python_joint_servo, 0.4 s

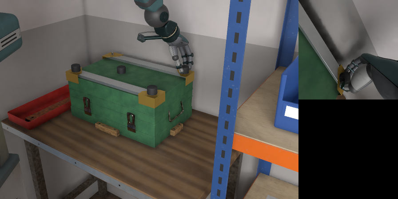R joints 47 65 85 -10 -27, 510 -482 200, -12 -27 -96, 90 -43 0, 28, tips 15 24 124, 21 69 126, 4 66 125. Torso joints 794. Base. Camera -583 -465 634, 88 9 -46, 9 -100 -1
arm.servo_j([0.816, 1.128, 1.477, -0.169, -0.472])
arm.gripper.move(0.028)
arm.move_thumb(0.015, 0.024, 0.124)
arm.move_index(0.021, 0.069, 0.126)
arm.move_middle(0.004, 0.066, 0.125)
torso.move(0.794)
base.move(0.000, 0.000, 0.000)

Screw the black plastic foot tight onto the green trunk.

arm.servo_j([0.818, 1.128, 1.478, -0.169, -0.439])
arm.gripper.move(0.009)
arm.move_thumb(0.016, 0.041, 0.120)
arm.move_index(0.021, 0.056, 0.123)
arm.move_middle(0.005, 0.062, 0.123)
